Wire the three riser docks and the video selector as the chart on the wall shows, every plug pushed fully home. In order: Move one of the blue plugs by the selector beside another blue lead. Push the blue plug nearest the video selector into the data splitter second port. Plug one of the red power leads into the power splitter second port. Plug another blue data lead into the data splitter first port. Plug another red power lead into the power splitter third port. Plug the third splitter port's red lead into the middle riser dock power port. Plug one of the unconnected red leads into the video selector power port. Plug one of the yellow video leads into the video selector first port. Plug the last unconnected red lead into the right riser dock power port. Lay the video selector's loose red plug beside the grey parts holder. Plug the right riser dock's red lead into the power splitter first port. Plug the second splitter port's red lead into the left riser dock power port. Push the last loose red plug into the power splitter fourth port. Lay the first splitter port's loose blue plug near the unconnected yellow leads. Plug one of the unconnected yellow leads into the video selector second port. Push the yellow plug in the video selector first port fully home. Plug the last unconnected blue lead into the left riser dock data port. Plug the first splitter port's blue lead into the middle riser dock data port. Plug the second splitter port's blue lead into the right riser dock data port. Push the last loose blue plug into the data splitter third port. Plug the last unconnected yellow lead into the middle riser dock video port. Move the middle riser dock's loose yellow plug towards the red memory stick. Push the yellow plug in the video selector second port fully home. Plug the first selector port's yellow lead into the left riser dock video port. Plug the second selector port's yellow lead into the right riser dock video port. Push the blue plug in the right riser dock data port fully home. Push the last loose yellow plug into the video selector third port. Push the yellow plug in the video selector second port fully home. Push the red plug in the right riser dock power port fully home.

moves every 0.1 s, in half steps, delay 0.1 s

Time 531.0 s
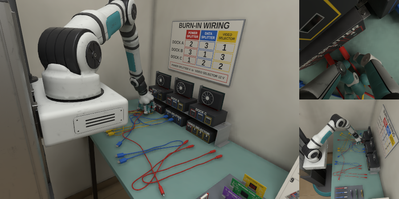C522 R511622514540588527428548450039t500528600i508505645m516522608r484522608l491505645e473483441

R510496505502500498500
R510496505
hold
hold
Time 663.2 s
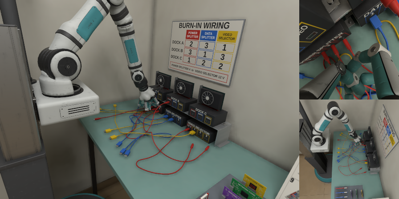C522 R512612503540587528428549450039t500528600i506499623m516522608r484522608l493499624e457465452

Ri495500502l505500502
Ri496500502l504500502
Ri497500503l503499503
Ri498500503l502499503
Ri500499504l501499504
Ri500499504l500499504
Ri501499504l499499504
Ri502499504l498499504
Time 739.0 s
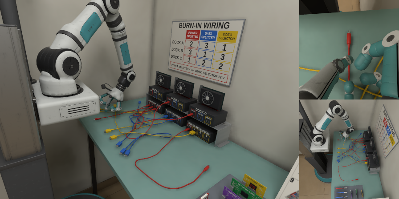C522 R441614487450582471527547584020t500500646i526492609m516522608r484522608l474492608e450472466

Rt500482504i492502502
Rt500482503i492502502
Rt500482502i492503502
Rt500482501i493502502
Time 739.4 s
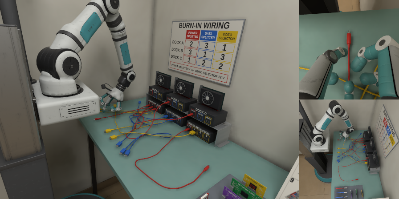C522 R441614487450582471527547584036t500476652i515495613m516522608r484522608l474492608e450472466

Rt500487499i496501504
Rt500495498i499500505
Rt500502497i501500506
Rt500506496i502500506
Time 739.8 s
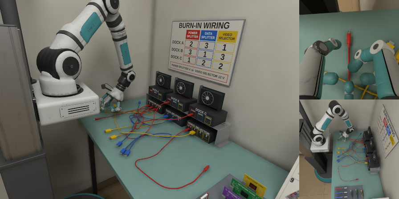C522 R441614487450582471527547584045t500462651i511496618m516522608r484522608l474492608e450472466

Rt500507496i502500506
Rt500506496i502499506
Ri502499506r505493503
Rt500501499i503499506
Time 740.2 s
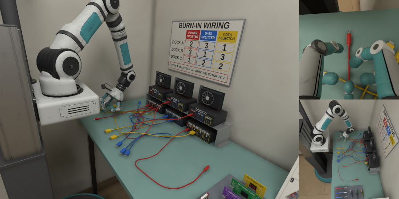C522 R441614487450582471527547584040t500471646i513496626m516522608r484522608l474492608e450472466

Ri503499506r505493502
Ri503499506r505493502
Ri503499506r505493502
Ri504499506r505493501
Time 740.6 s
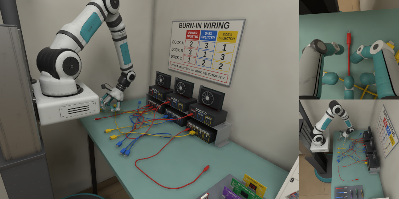C522 R441614487450582471527547584032t500471645i517494634m516522608r491513612l474492608e450472466

Ri504499505r505493501
Ri505498505r505493500
Ri505498505r505493500
Ri505498505r505493500
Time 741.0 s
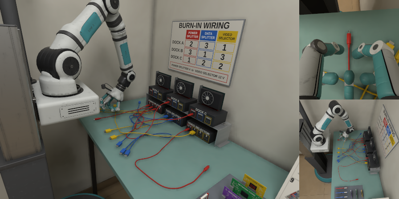C522 R441614487450582471527547584025t500471645i523493641m516522608r497504614l474492608e450472466

Ri505498505r505493497
Ri504499503r506492495
Rr506492493
Rr505493492
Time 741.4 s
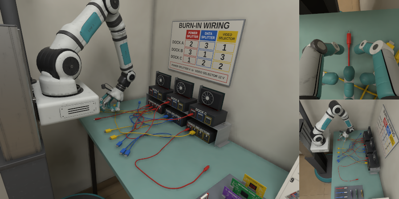C522 R441614487450582471527547584025t500471645i528491646m516522608r503495611l474492608e450472466

Rr505493490
Rr505493490
Rr505494490
Rr504495492
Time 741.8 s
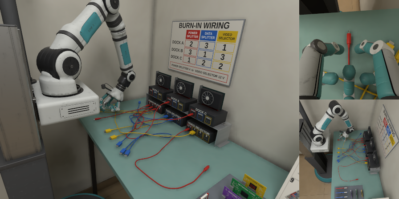C522 R441614487450582471527547584032t500471645i529491646m516522608r510487600l474492608e450472466

hold
hold
hold
Rr500500499
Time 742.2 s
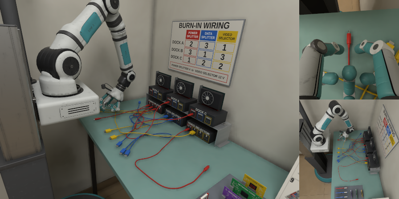C522 R441614487450582471527547584036t500471645i529491646m516522608r513483593l474492608e450472466

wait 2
R485514489
R472530480
R468536476t500501500
R472536478
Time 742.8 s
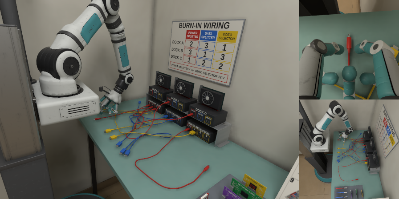C522 R436620484450582470527547584036t500471645i529491646m516522608r513483593l474492608e450474468

R483532485
R496526494
R500518498
R500510498
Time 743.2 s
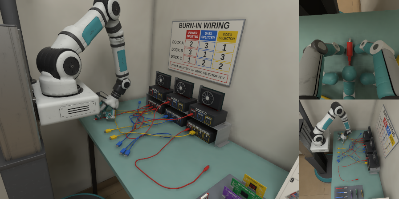C522 R434626483450582470527547584035t500472645i529491646m516522608r513483593l474492608e451478472

R498504498
hold
hold
hold
Rt500507504i493502501
